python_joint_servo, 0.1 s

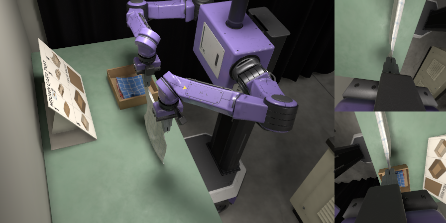R joints 86 18 106 104 -42 -132 44, 405 14 244, 0 0 -100, 100 1 0, 2. L joints 151 60 37 125 -38 -94 -12, 403 254 243, 0 0 -100, -100 -1 0, 2. Torso joints 763. Base. Camera 699 940 1185, -26 -60 -75, -94 32 7
right.servo_j([1.501, 0.309, 1.845, 1.822, -0.726, -2.308, 0.771])
right.gripper.move(0.002)
left.servo_j([2.634, 1.040, 0.642, 2.186, -0.660, -1.634, -0.211])
left.gripper.move(0.002)
torso.move(0.763)
base.move(0.000, 0.000, 0.000)

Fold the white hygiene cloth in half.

right.servo_j([1.463, 0.303, 1.846, 1.785, -0.778, -2.303, 0.727])
right.gripper.move(0.003)
left.servo_j([2.572, 1.012, 0.650, 2.145, -0.702, -1.585, -0.247])
left.gripper.move(0.003)
